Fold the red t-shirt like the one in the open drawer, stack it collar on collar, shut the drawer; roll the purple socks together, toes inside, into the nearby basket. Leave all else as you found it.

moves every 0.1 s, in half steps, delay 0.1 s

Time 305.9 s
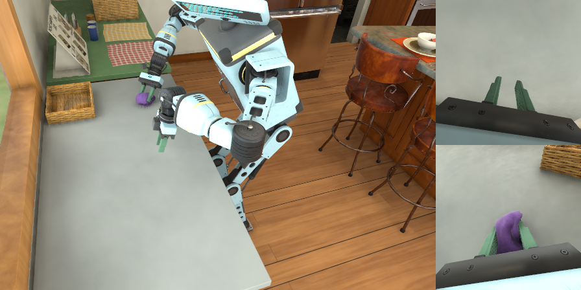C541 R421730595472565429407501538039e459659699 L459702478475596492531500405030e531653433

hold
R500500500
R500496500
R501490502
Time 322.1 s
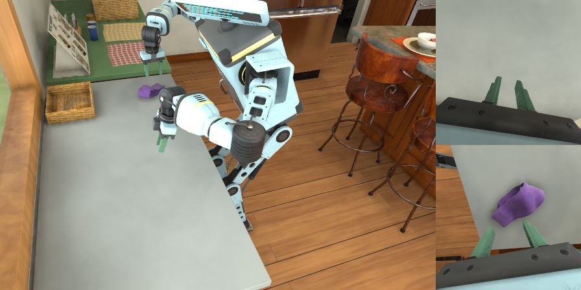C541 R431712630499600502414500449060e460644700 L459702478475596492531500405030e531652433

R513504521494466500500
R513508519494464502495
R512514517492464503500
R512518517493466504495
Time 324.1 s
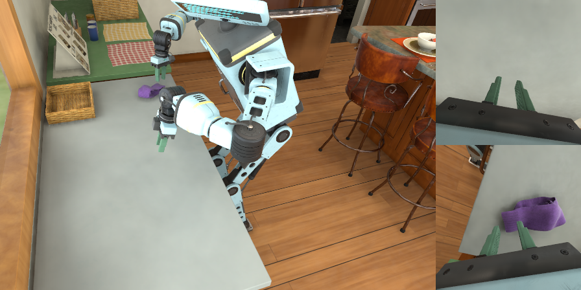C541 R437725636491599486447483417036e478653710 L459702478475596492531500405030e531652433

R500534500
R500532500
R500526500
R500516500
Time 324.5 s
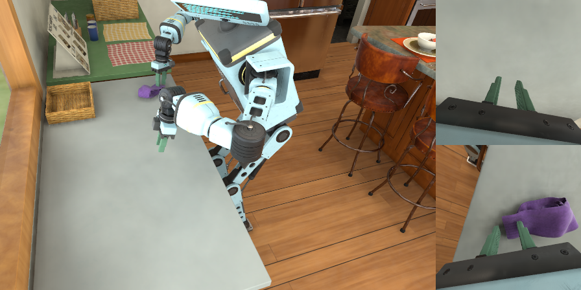C541 R436732636491599485447483417036e476653709 L459702478475596492531500405030e531652433

hold
hold
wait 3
R500502500
hold
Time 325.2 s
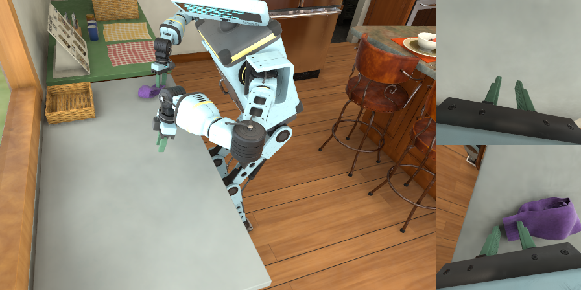C541 R436733636491599485447483417036e475653709 L459702478475596492531500405030e531652433

R500504500
hold
hold
R500502500
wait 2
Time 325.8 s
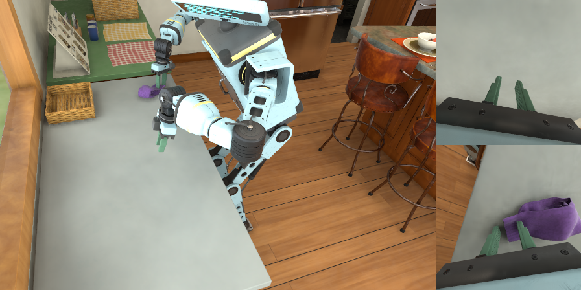C541 R436734636491599485447483417036e475653709 L459702478475596492531500405030e531652433

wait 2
R499502498498500501494
R499504496500500500500
R496504495502502499488
R496502495
R496502495500500500495
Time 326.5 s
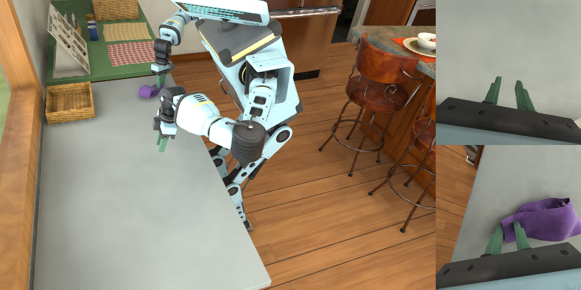C541 R436734635491599486446484418024e473653708 L459702478475597492531500405030e531652433

R496500495498498501500
R496502495497500503493
R496502495493500504500
R498502494491500505493
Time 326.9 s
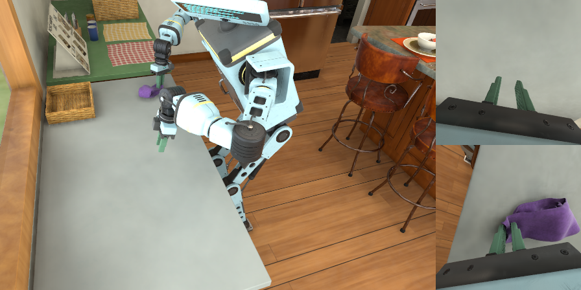C541 R435734634489598483447480418013e474653709 L459702478475596492531500405030e531652433

R496502495491500505494
R496502495493500504495
R496502495495500504500
R499502498
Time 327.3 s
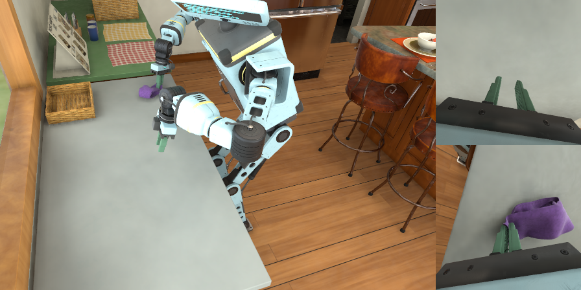C541 R434734633486597478447474419003e476654710 L459702478475596492531500405030e531652433

hold
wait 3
R500500500
R499494498503500497500
R499484496508500493500
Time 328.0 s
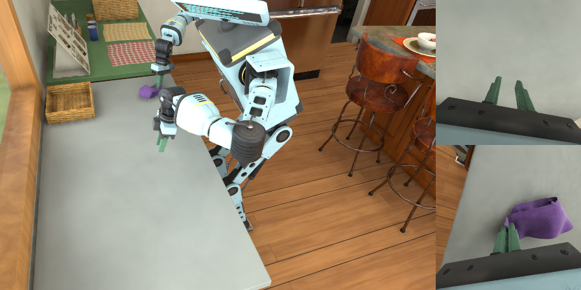C541 R434733633486597478447474419003e476654709 L459702478475596492531500405030e531652433

R496472495514500491500
R493462492516498490500
R491458486517498488500
R488454483521498487500
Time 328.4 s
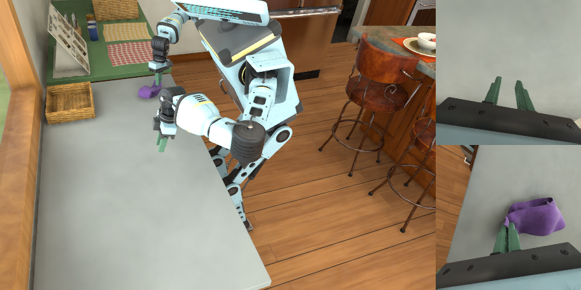C541 R433726631493599488447486417003e467651705 L459702478475596492531500405030e531652433

R485452480521494488500
R483454476521492488500
R483458474521492487500
R480462471519490487500
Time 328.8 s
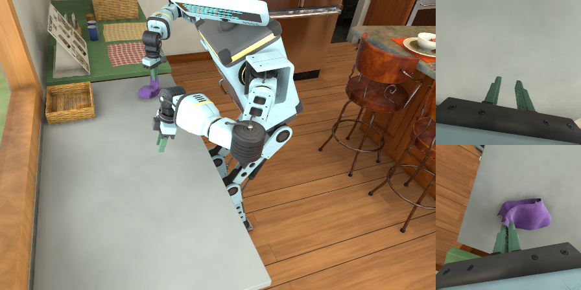C541 R430716626502600504450504414003e453644694 L459702478475596492531500405030e531652433

R479466469520488489500
R480470467520488491500
R480474465520486491500
R476476462520482491500
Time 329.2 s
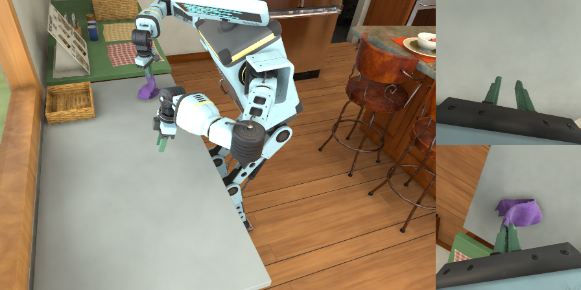C541 R426709619509598519458521412003e441638679 L459702478475596492531500405030e531652433

R476480462518482492500e459476423
R480484465515484495500e470472430
R484490472511486496500e478486446
R488494479508490497500e485496461
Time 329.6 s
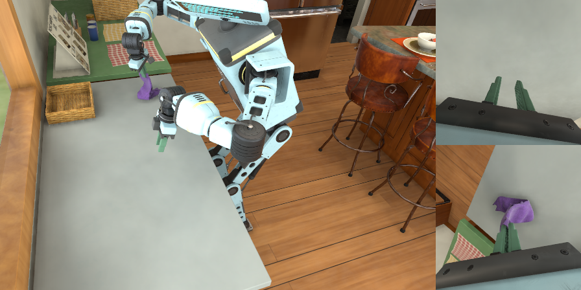C541 R421705611511594533472535411003e434634664 L459703478475597492531500405030e531652433

R494496489504494499500
hold
hold
hold
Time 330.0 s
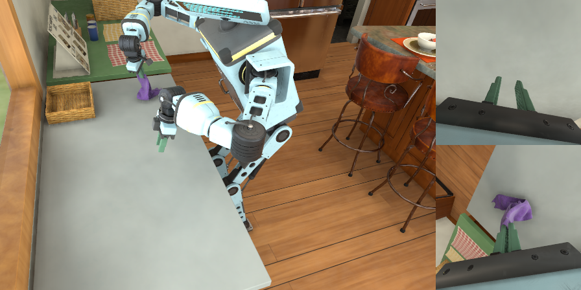C541 R420704609511593536475538411003e433633662 L459702478475597492531500405030e531652433

hold
hold
R497500492503496501500
R497500484506492500500
R496500476510486499500
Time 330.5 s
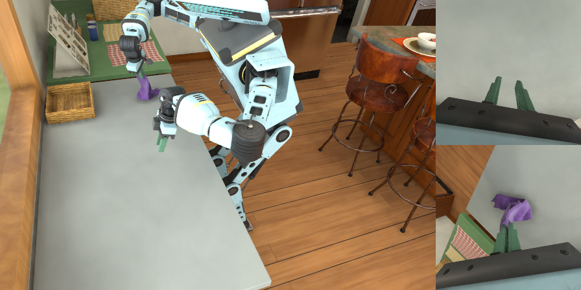C541 R420704607509592538478539411003e432633659 L459702478475596492531500405030e531652433

R493498468512482498500
R493498460514478497500
R495498455516476499500
R499500454519476500500
